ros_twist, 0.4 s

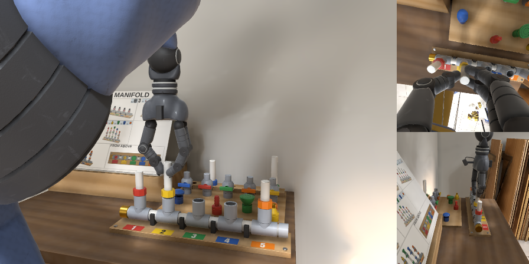R 551 -28 981, 0 0 -100, 34 -94 0, 6, tips 0 -15 175, 15 12 177, -15 14 177. Camera -35 -471 1168, 85 51 -14, 51 -86 -1

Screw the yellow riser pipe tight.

twist: {linear: {x: 0.006, y: -0.002, z: -0.001}, angular: {x: 0.00, y: 0.00, z: -1.83}}
gripper: {position: 0.000}
thumb: {thumb_x: 0.000, thumb_y: 0.000, thumb_z: 0.000}
index: {index_x: 0.000, index_y: 0.000, index_z: 0.000}
middle: {middle_x: 0.000, middle_y: 0.000, middle_z: 0.000}
